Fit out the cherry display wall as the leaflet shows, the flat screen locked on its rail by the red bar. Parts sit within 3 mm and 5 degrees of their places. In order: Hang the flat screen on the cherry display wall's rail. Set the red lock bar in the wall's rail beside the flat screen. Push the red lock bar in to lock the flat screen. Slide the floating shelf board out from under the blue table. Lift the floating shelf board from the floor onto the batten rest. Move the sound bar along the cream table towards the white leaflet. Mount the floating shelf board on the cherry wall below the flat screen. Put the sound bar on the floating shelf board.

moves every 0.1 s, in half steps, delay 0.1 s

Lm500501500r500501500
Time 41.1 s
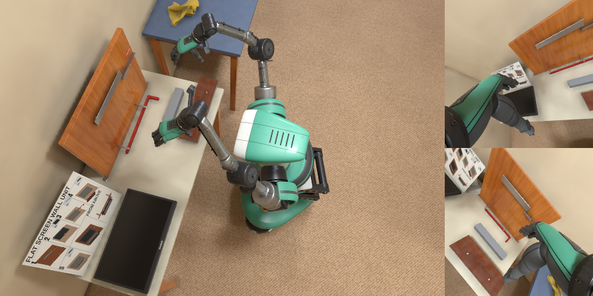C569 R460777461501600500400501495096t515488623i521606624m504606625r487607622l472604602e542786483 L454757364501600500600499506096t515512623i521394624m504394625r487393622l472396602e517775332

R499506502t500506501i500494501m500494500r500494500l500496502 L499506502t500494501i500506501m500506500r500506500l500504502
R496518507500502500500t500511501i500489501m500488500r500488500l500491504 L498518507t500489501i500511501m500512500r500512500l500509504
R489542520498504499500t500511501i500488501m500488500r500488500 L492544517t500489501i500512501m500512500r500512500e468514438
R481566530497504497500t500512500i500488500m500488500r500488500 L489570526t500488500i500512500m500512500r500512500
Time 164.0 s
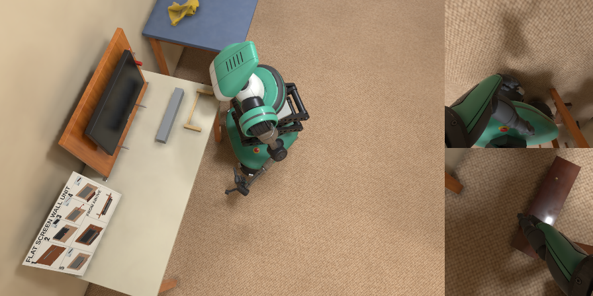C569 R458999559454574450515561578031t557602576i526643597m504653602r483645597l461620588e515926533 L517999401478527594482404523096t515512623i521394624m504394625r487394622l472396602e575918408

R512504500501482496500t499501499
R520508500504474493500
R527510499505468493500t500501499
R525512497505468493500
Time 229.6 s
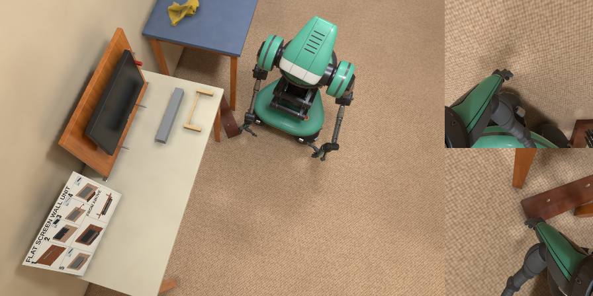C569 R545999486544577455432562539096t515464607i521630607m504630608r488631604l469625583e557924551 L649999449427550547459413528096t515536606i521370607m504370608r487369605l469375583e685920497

R540460480490496483500 L475570494469512479500e474512485
R533468485492498486500 L476570496471512480500e472512477
R524478490495498489500 L476566496471512480500e472512470
R512486493 L482556494476510484500e471512471
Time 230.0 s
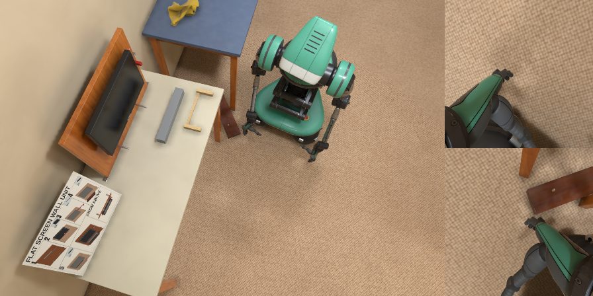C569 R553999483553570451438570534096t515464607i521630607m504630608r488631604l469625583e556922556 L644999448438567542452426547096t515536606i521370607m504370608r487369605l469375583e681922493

L486538497482506490500e470510481
L492522498489504493500e477506493
hold
hold
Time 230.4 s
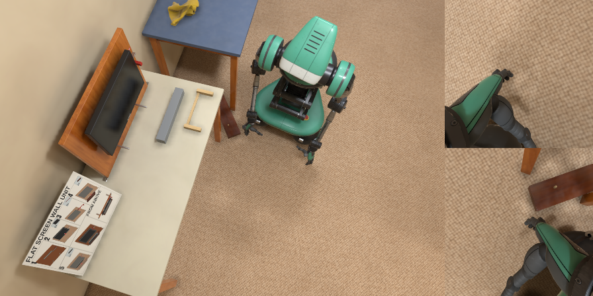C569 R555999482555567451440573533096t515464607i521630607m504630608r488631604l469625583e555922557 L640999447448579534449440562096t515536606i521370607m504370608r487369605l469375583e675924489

hold
hold
B500501497
L500500500 B499503489
B498507476
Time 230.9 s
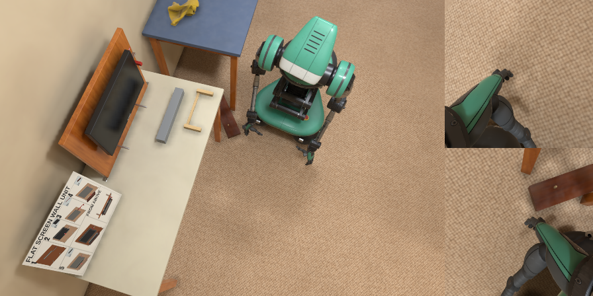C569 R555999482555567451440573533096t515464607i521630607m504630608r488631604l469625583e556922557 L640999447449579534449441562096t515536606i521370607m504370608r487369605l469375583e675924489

B496512463
B495516452
B495518442
B495520433
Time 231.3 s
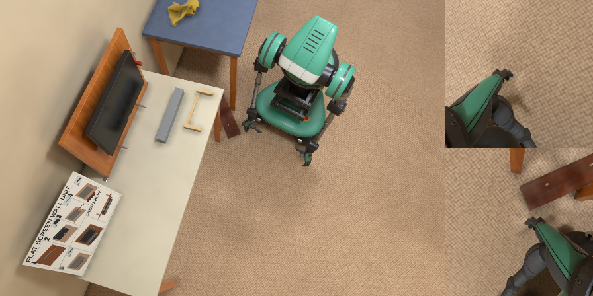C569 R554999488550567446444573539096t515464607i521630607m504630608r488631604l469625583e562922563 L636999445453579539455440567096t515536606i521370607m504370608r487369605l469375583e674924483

B494523426
B494524422
B494525421
B494525421
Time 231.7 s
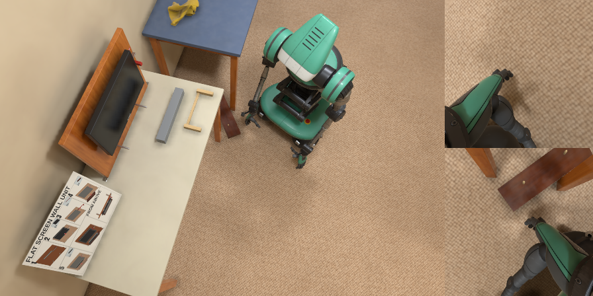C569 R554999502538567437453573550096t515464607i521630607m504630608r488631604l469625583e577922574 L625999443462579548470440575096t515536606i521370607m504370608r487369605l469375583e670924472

B494524423
B494522427
B494520434
B495518442
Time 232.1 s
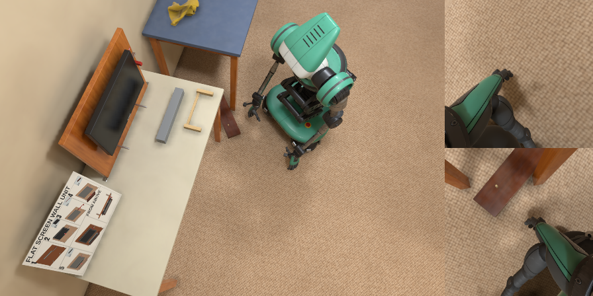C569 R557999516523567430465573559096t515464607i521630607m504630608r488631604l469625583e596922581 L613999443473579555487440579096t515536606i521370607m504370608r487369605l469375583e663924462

B496515453
B497511464
B498507477
B499503489
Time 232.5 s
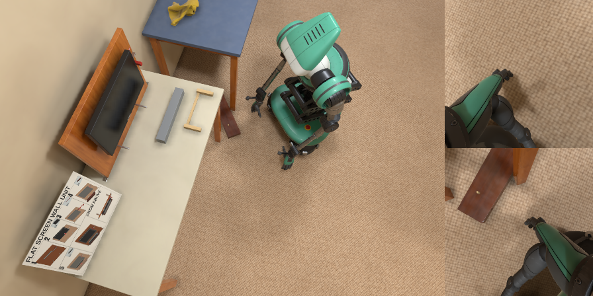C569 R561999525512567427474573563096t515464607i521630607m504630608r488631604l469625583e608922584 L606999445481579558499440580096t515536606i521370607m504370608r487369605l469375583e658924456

B501500493
B504500487
B507500475
B510500464
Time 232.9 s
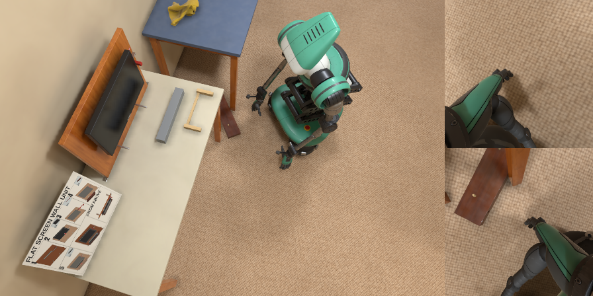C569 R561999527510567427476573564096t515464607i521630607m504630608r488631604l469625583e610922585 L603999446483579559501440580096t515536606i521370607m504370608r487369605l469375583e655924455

B512500454
B514501445
B516500436
B519500430
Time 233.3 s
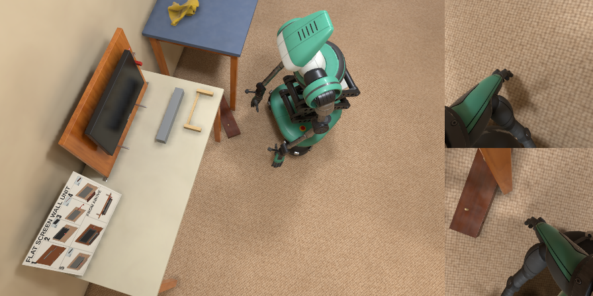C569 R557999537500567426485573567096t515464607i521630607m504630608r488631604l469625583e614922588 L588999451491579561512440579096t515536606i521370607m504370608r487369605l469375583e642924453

B520500425
B521500421
B522499418
B522499417
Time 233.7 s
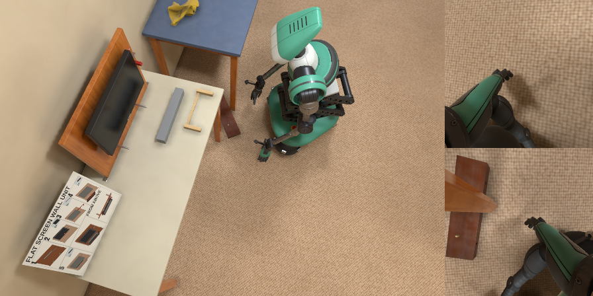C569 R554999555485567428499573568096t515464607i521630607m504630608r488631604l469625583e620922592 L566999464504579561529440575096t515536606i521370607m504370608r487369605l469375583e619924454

B521500418
B520500421
B520500425
B519500430
